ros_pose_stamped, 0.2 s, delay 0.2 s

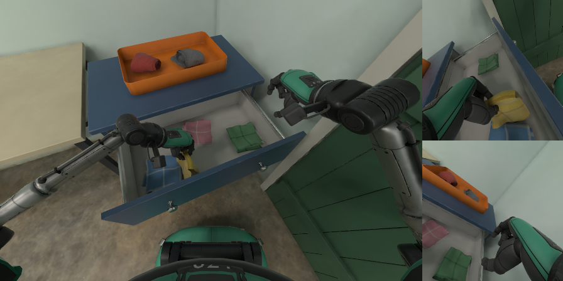R 485 -170 902, 36 9 -93, 90 22 37, 32, tips 15 14 124, 15 79 126, 6 43 74, -10 40 65, -22 40 59. L 416 91 711, -9 0 -100, -56 83 5, 0, tips 15 -40 123, 16 -54 124, 7 -45 63, -10 -43 56, -22 -42 51. Base. Head 0 45. Camera 171 0 1201, 54 0 -84, 0 -100 0
right_pose: {position: {x: 0.4852, y: -0.1700, z: 0.9016}, orientation: {x: 0.607, y: 0.773, z: 0.148, w: 0.114}}
right_gripper: {position: 0.0322}
right_thumb: {thumb_x: 0.0151, thumb_y: 0.0141, thumb_z: 0.1244}
right_index: {index_x: 0.0152, index_y: 0.0793, index_z: 0.1255}
right_middle: {middle_x: 0.0059, middle_y: 0.0432, middle_z: 0.0744}
right_ring: {ring_x: -0.0095, ring_y: 0.0404, ring_z: 0.0655}
right_little: {little_x: -0.0216, little_y: 0.0395, little_z: 0.0594}
left_pose: {position: {x: 0.4161, y: 0.0909, z: 0.7114}, orientation: {x: 0.294, y: -0.955, z: -0.012, w: 0.043}}
left_gripper: {position: 0.0000}
left_thumb: {thumb_x: 0.0151, thumb_y: -0.0404, thumb_z: 0.1228}
left_index: {index_x: 0.0165, index_y: -0.0543, index_z: 0.1239}
left_middle: {middle_x: 0.0065, middle_y: -0.0451, middle_z: 0.0631}
left_ring: {ring_x: -0.0105, ring_y: -0.0426, ring_z: 0.0562}
left_little: {little_x: -0.0219, little_y: -0.0420, little_z: 0.0511}
base: {forward: 0.0000, left: 0.0000, turn_left: 0.000}
head: {pan: 0.001, tilt: 0.786}

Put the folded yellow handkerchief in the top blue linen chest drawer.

right_pose: {position: {x: 0.4854, y: -0.1703, z: 0.9014}, orientation: {x: 0.607, y: 0.773, z: 0.148, w: 0.114}}
right_gripper: {position: 0.0321}
right_thumb: {thumb_x: 0.0151, thumb_y: 0.0143, thumb_z: 0.1239}
right_index: {index_x: 0.0151, index_y: 0.0798, index_z: 0.1255}
right_middle: {middle_x: 0.0057, middle_y: 0.0434, middle_z: 0.0741}
right_ring: {ring_x: -0.0095, ring_y: 0.0405, ring_z: 0.0652}
right_little: {little_x: -0.0213, little_y: 0.0396, little_z: 0.0588}
left_pose: {position: {x: 0.4270, y: 0.0685, z: 0.6996}, orientation: {x: 0.295, y: -0.954, z: -0.030, w: 0.048}}
left_thumb: {thumb_x: 0.0179, thumb_y: -0.0635, thumb_z: 0.1122}
left_index: {index_x: 0.0204, index_y: -0.0328, index_z: 0.1135}
left_ring: {ring_x: -0.0107, ring_y: -0.0428, ring_z: 0.0560}
left_little: {little_x: -0.0212, little_y: -0.0417, little_z: 0.0512}
base: {forward: 0.0000, left: -0.0002, turn_left: 0.000}
